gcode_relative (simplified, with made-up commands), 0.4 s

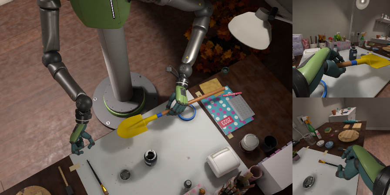R 691 -19 117, 54 46 -70, 65 -76 0, 12, tips 17 28 107, 17 67 108, 6 44 75, -10 40 66, -21 39 60. L 464 344 105, 57 -52 -64, -82 -40 -42, 7, tips 15 -34 124, 21 -61 126, 4 -50 125, -12 -50 121, -27 -53 109. Camera 1053 317 1387, -46 -6 -89, -8 100 -3

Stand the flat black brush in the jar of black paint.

T1 G91 G1 X37.3 Y2.5 Z-61.9 A-7.3 B6.8 C-2.2 S10.4
T1 M100 (thumb) 0.1 3.4 0.2
T1 M100 (index) -0.2 -0.4 0.6
T1 M100 (ring) 0.1 0.0 -1.2
T1 M100 (little) -0.3 -1.0 0.0
T2 G91 G1 X0.0 Y-0.1 Z0.0 A0.0 B0.0 C0.0 S0.0
